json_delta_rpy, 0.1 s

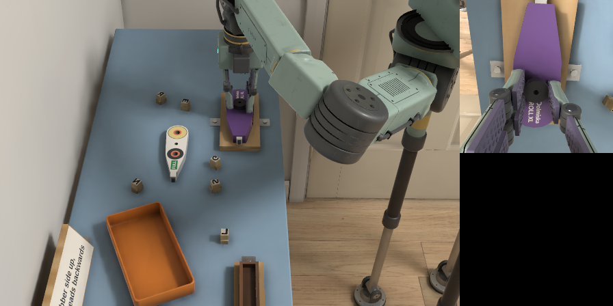R 535 -149 57, 0 -1 -100, 97 -25 0, 25. Camera 858 862 914, -21 -70 -69, -96 28 0

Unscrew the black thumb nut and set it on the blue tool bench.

{"arm": {"position": {"x": 0.0, "y": -0.1, "z": 0.0}, "rotation": {"roll": 0.0, "pitch": -0.1, "yaw": 11.4}, "grip": 0.17}}
